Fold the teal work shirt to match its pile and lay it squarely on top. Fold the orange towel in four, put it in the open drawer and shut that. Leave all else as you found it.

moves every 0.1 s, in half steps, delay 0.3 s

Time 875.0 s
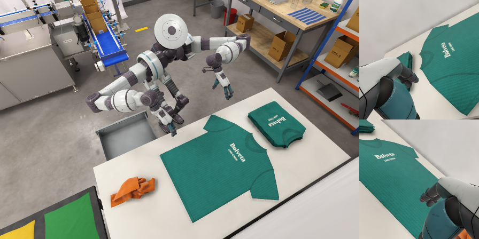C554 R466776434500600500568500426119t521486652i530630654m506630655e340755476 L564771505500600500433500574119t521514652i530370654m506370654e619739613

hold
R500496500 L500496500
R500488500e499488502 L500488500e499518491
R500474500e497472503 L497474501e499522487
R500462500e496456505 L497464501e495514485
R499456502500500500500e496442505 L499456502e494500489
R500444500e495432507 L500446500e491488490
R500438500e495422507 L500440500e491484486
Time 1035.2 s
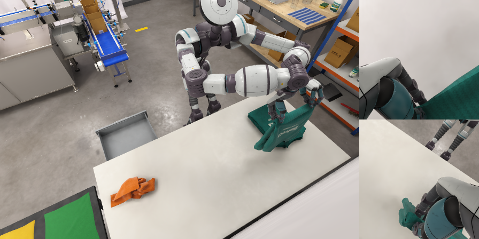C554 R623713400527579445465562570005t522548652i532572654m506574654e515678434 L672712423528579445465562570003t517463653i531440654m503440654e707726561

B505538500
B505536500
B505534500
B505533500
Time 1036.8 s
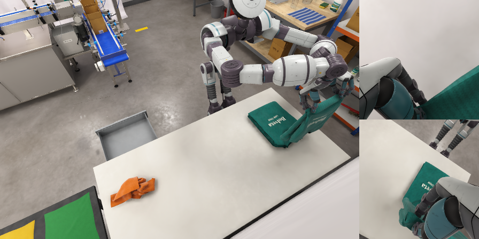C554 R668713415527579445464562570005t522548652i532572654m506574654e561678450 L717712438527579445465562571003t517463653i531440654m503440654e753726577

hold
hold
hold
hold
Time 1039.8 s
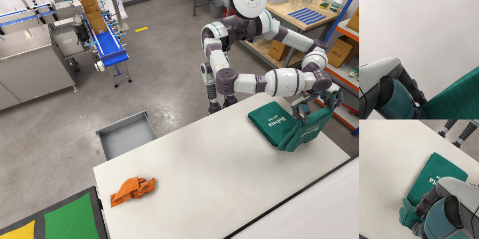C554 R666736413530574440467567566005t522548652i532572654m506574654e555690447 L714735436530574440467567566003t517463653i531440654m503439654e752740581

R480536539496500498500e471512499 L482536540e502514532
R480534539e471508499 L480536539496500498500e502512532
R479532541498500499500 L480532539
R478534540498500499500 L479536541498500499500
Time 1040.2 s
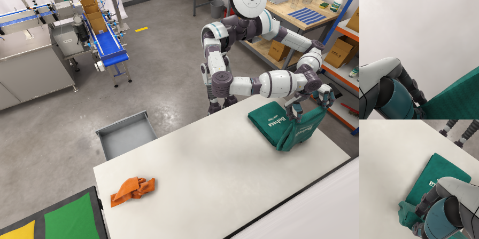C554 R662744420531572438467569565005t522548652i532572654m506574654e549694447 L711742443531572438468569565003t517463653i531440654m503439654e752745587

R478534540 L479534541498498499500
R479534541498500499500 L479534541496498498500
R480534539496500498500 L480534539
R480534539 L481536538496500498500e500510531
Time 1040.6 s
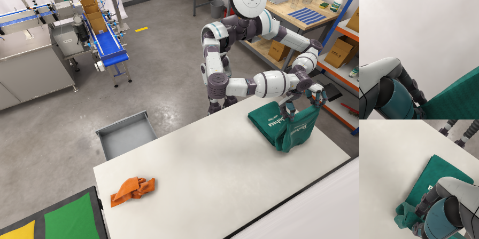C554 R657752429532570436469571563005t522548652i532572654m506574654e542697447 L706750452532571437469571563003t517463653i531440654m503439654e752749595

R480536539496500498500 L481536538e500510531
R481536538496500498500 L481536538497500496500e498514530
R479538537 L480536539497500496500e496518530
R481536538496500498500 L481536538496500498500
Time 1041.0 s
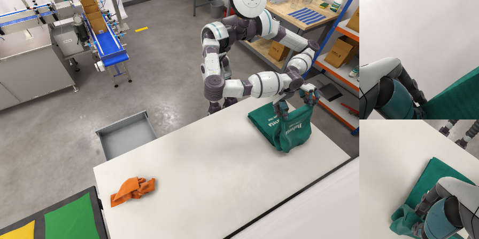C554 R653759437532569435469572562005t522548652i532572654m506574654e538701447 L702757460533569435469573561003t517463653i531440654m503439654e751752601

R481534538 L481536538496500498500
R480534539496500498500e486512502 L481536538496500498500
R482532536e488510501 L482534536496500498500
R484530532496500498500 L484528532496500498500
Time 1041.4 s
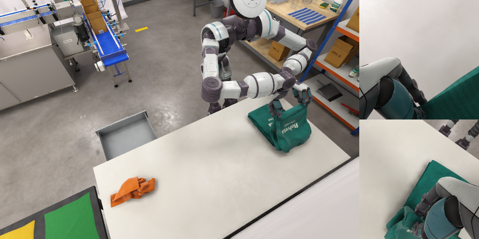C554 R650765444533567433470574560005t522548652i532572654m506574654e536704447 L699764467534567434470574560003t517463653i531440654m503439654e751755606

R488524525 L488524525
R489518517498498499500 L491518518498500499500
R496510509 L495510511
R498504504
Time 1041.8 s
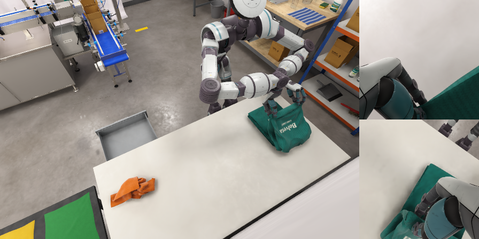C554 R646772451534565432471576558005t522548652i532572654m506574654e533707447 L695770474534565432471576558003t517463653i531440654m503439654e749758611

hold
hold
hold
hold
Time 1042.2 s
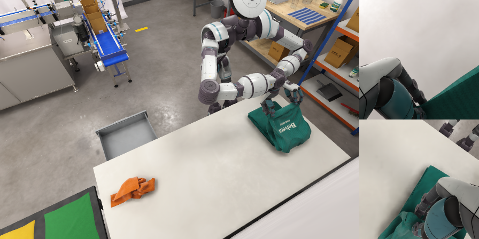C554 R645774454535564432471577557005t522548652i532572654m506574654e532708447 L694773477534564431471577557003t517463653i531440654m503439654e748760614

R498500499
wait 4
R496504507 L497506505
R494512513498500499500 L494512513498500499500
R488520519 L489520521e497504514
R486524524496502498500 L488524528496500498500e498504517
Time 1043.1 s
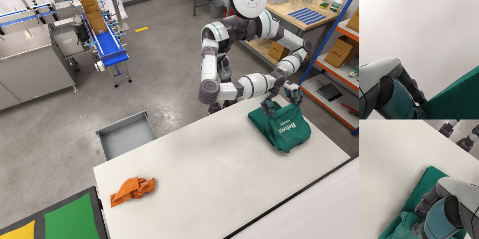C554 R645774454535564432471577558005t522548652i532572654m506574654e532708447 L694773477534564431471577557003t517463653i531440654m503439654e748759613

R485526530 L485528530
R483532534496500500500 L484532532496500498500
R483530534 L483530534
R482532536496500498500 L482534536496500498500
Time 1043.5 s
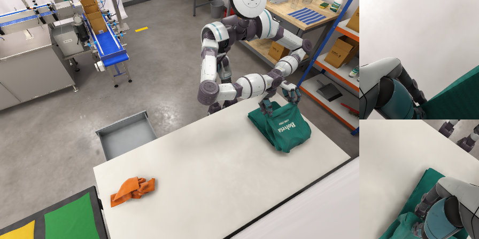C554 R643778458535563430472578556005t522548652i532572654m506574654e531710448 L692777481535563430472578556003t517463653i531440654m503439654e748760616

R482530536496500498500 L482530536496500498500
R480532535496500498500e496516503 L483530534496500498500
R481530533496500498500 L483530534496500498500
R483530534496500498500 L482532536
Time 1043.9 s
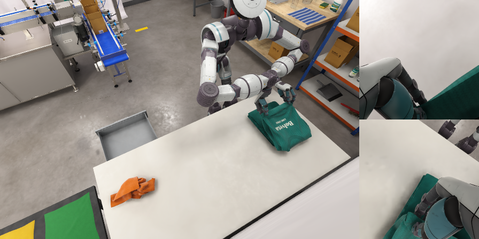C554 R639785466535561429473580554005t522548652i532572654m506574654e531716448 L688784489536560429473580554003t517463653i531440654m503439654e746764622

R482532536496500498500 L482532536496500498500e493510519
R482528536496500498500 L482528536496500498500e494508517
R482528536496500498500 L482528536496500498500e491510518
R482528536496500498500t504533485 L482528536496500498500e490510520
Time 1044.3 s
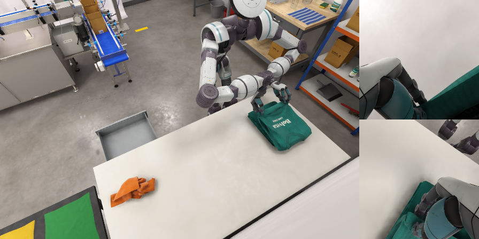C554 R636792473536558427474581552005t522548652i532572654m506574654e531720449 L684790496536558427474581552003t517463653i531440654m503439654e744766627

R483526534496500498500 L483528534496500498500
R484524532496500498500 L485524530496500498500
R488520525 L488518525
R491514518498500499500 L491514518499500497500
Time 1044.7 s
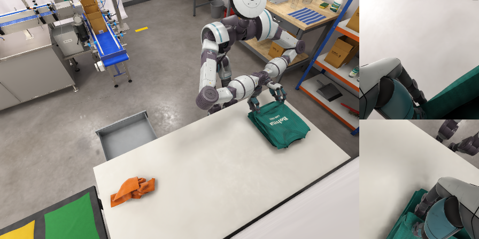C554 R632796479537556426475583550005t522548652i532572654m506574654e531724449 L681795502537556426475583550003t517463653i531440654m503439654e742768630

R495506511m501490495 L496508509
L498504504
hold
Rm500490496
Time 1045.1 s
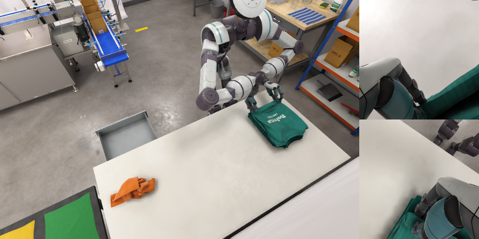C554 R630800484537554425476584549005t522548652i532572654m506574654e532728450 L679798507538555425476584549003t517463653i531440654m503439654e741770633

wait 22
R496506503494500499500 L498504504494500499500
R495512506488500496500 L496508507488500496500
R496514509486500493500 L495512511486500493500
R496514507486500493500 L495512511486500493500
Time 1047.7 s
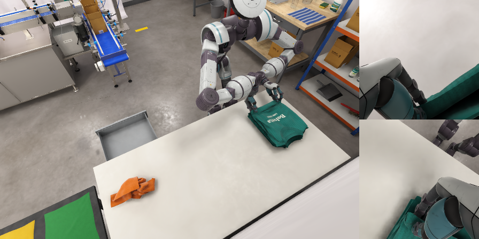C554 R630800484537554425476584549005t522548652i532572654m506574654e532728450 L679798507538554425476584549003t517463653i531440654m503439654e740770633

R495516506486500493500 L496514509486500493500
R495514506487500494500 L496512507487500494500
R496512504490500497500 L497506505
Ri497476490 L499502502496500498500
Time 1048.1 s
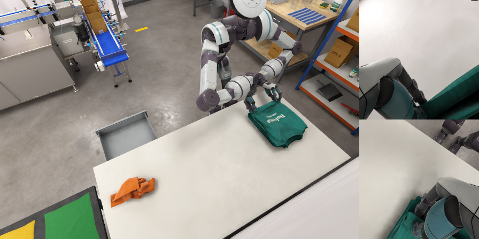C554 R629802485539547421479588542004t522548653i532572654m506572653e533731450 L678800508540547421479589542003t517463653i531440654m503439654e739772634

hold
Rt504535484i499476490
hold
Rm501494497
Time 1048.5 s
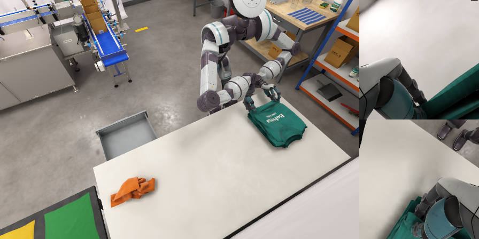C554 R629803486541541418482591536004t521547653i527572654m506570653e534734451 L677801510541540418482592536003t518463653i531440654m503439654e737774634

R500500500500500500500
hold
hold
Ri500476490
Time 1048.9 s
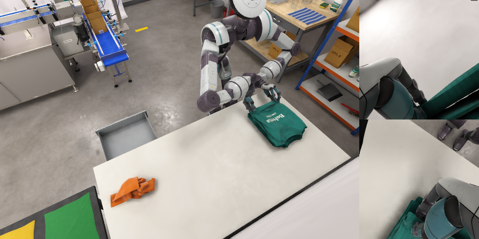C554 R629803486541541418482591536004t522547653i529572654m506570653e534734451 L677801510541540418482592536003t518463653i531440654m503439654e737774634

R500500500500500500500
hold
hold
hold
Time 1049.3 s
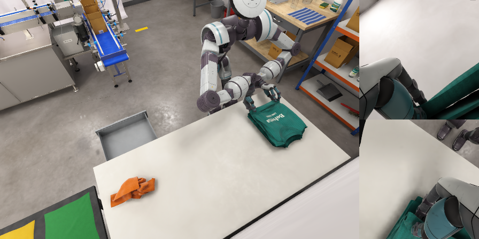C554 R629802486541541418482591537004t522547653i528572654m506570653e534734451 L677801509541540418482592536003t517463653i531440654m503439654e737774634

R500500500
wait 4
R500506500t504532486i502478491m500494497 L500500500499500502500t507465487i498520490m503510494
R498510499497500501500t502516494i502490496m500501499 L500498500t506478493i499502498m502500497
Rt500495499i501505499m499509501 Lt504495499i499487501m502486500
R497506501t498487500i499512500m500512501 L499498502t504503500i500481501m502481501
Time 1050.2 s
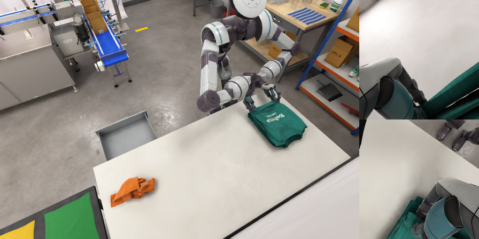C554 R629802486541541418482591537004t522547653i527571654m506571653e534734451 L677801509541540418482592536003t517463653i531440654m503439654e737774634

R499504502500500500500t498486500i500513500m499515502 L499496502t503506501i500479500m502482500
R498502504t499487501i500510501m499517504 L499496502502500501500t502508501i500485498m502488500
R498502504t500495500i500503500m499519505 L499496502t501503501i500496499m501496500
Rt501500500i500499500m499520505 L499496502t500501500i500502500m500501500
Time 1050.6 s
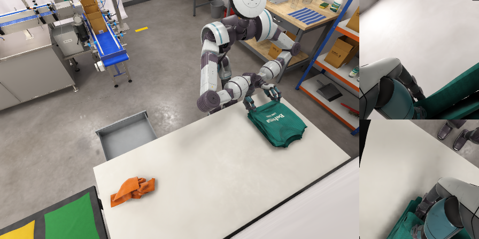C554 R629802486541540418482591536012t522541653i529576654m506571651e534734451 L677801510541540418481592536011t520459652i530428655m505428654e737774634

R499504502m500520505 Lt499496500i500498501m499500500
R500504500t500502500m500519504 L500498500t500492499i500500499m500501500
Rm500517504 Lt500489498i500502499m500502499
hold
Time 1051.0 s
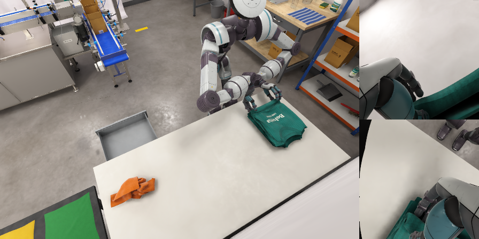C554 R628802487541541418482591537030t521531653i530585655m506577652e534734451 L677800510540541418481591536029t522466653i530416654m506417655e737774635

Lt500495499
Lt500499500
Lt500502500i500499500
Rm499512503 Lt500503501m500500501
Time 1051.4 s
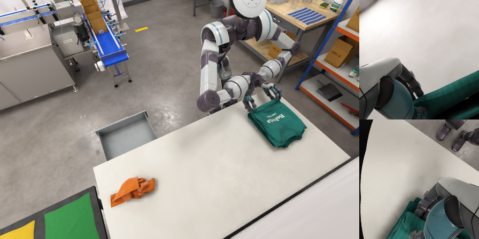C554 R628801487541541418482591537031t521533653i530583654m506584654e534734451 L677800510540541418481591536017t522456652i530418654m506419654e737774635

L501500498i500498501
Lt500502501
hold
Rm500510503
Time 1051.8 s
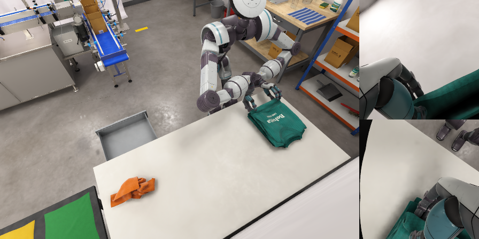C554 R628801487541541418482591537031t521533653i530583654m506585654e534734451 L677800510540541418481591536019t522457652i530418654m506419654e737774635

hold
L501500498
Rm500509502 B499500500
B490500500
B475500500
Rm500508501 B460500500
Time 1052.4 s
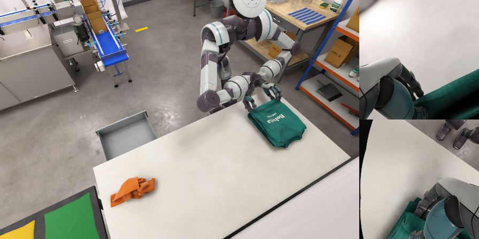C554 R628802487541541418482591537031t521533653i530583654m506585656e534734451 L677800510540541418481591536021t522459653i530416655m506419655e737774635

B454500500
Rm500495498 Lt500506500i500503500 B458500500
Rm500492498 Lm500499500 B472500500
Rm500492498 Li500502500
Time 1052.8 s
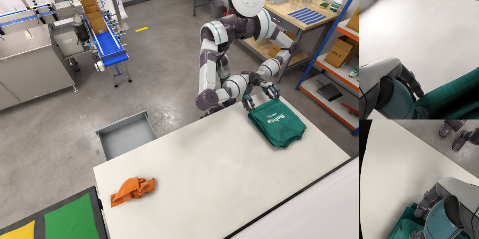C554 R625803493541541419482591537035t521533653i530583654m506592657e530734458 L674801516540542418481591537021t522459653i530416655m506419655e734774642

hold
hold
Rm500499500
hold
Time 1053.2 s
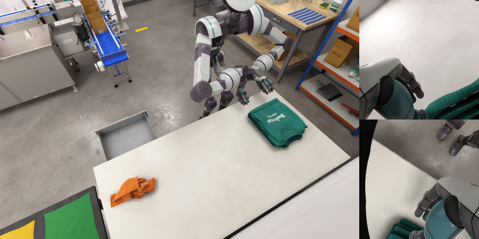C554 R618801507541540418482592536032t521533653i530583654m506586655e525734470 L667799530540540418481591536026t521465653i530419655m506419655e728774654

L497498505
hold
hold
hold
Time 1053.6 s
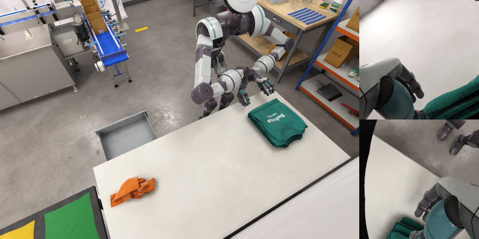C554 R619802505541540418482592536031t521533653i530583654m506583655e525734469 L668800528540541418481591536027t521465653i530419655m506418655e728774653

hold
R496486498504504500500 L509492504504502502500
R493474492510510503500 L519482507505504503500
R490460484514516503500 L533472510510506503500
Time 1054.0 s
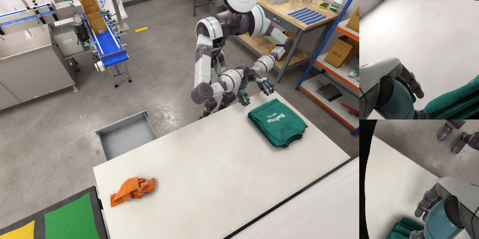C554 R619802505541541418482591536031t521533653i530583654m506583655e525734469 L668800528540541418481591536027t521465653i530419655m506418655e728774653

R489454481518520504500 L538470512513508504500
R487444478521522506500 L545464513517510506500
R484442474524524505500 L547460512517510506500
R484440470524526505500 L551460510517510506500
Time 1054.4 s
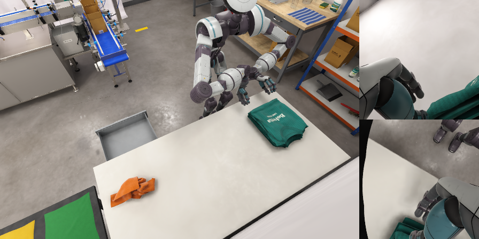C554 R618798504535546418483589543031t521533653i530583654m506583655e523731469 L671797529538545419480589540027t521465653i530419655m506418655e732767656

R482444469526528506500 L551462505517510506500
R482450469526528506500 L549466500517510506500
R483454467524528505500 L547472496517512506500
R481458466523528503500 L542476492518514504500
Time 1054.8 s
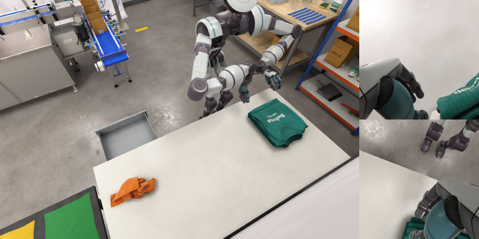C554 R614787499520560422488580559030t521533653i530583654m506583655e517723468 L681790532530556423480583552027t521465653i530419655m506418655e740748664

R479462465521528499500e458476508 L539476488518514504500
R478468464518530496500e454478511 L538476486517516502500
R478470462517532493500 L538478486518518500500
R477472462515532492500 L540480482518520500500
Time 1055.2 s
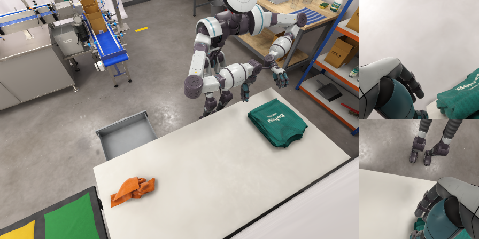C554 R610778493504573432498568573030t521533653i530583654m506583655e510718469 L690784531522566428482575563027t521465653i530419655m506418655e744729670

R475472461515532492500 L542480478515520501500
R476474459515532492500 L543480477515520501500
R475476456515532492500 L544482475518520500500
R474478458515530492500 L543484472518520500500
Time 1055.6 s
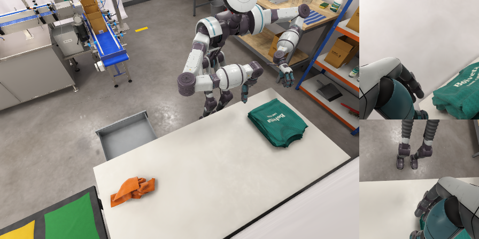C554 R604771485492582444520557580030t521533653i530583654m506583655e497714472 L698780528511576436492565575027t521465653i530419655m506418655e744713676

R475478461515530492500 L540486473515520501500
R479482465513524493500 L534488477513516500500
R485488472510520494500 L528490480511512501500
R487490478509516496500 L522492482509510500500
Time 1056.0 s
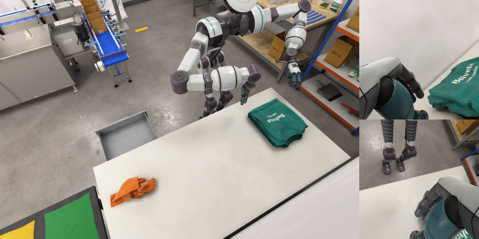C554 R599767478486588454539547579030t521533653i530583654m506583655e490713475 L705777524504582443502557582027t521465653i530419655m506418655e744709677

R487490478508516497500 L521494484509510500500
R488490479508516497500 L521496484509510500500
R487492480508516497500 L520494483508510502500
R487492480507516495500e481492511 L520496483508510502500
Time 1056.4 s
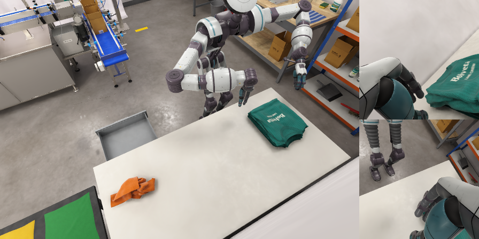C554 R595764473484592465553539576030t521533653i530583654m506583655e484713478 L711775520499586450510550586027t521465653i530419655m506418655e745710675

R487490480507516495500 L520496483509510500500
R485488477509518496500 L521496479512512499500
R482490473512522495500 L525496477512514499500e511508465
R482488469513526493500 L528496471513518500500e513506460
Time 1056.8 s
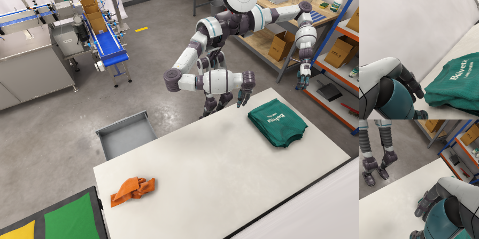C554 R593762469482594472562533571030t521533653i530583654m506583655e480712480 L715774516495589455516545588027t521465653i530419655m506418655e746711672

R479484470513530493500 L529496468513520500500e513514451
R478482469511532492500 L529496465514520498500
R478484471506534492500 L529498465511520496500
R478484471502534492500 L527498464509522496500
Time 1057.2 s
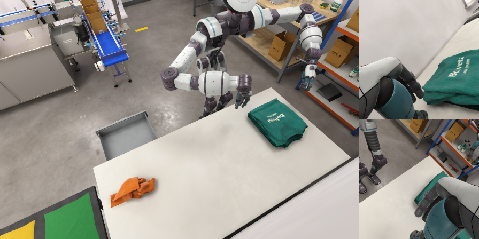C554 R590760464483597482573525563030t521533653i530583654m506583655e476712483 L720774512492592463525538589027t521465653i530419655m506418655e748713666

R478484471500536491500 L527500464509522496500
R480486472500536491500 L526500462508520493500
R479486474500536491500e467488526 L525500459508520493500
R479486474500534491500e463486529 L523500458508522493500
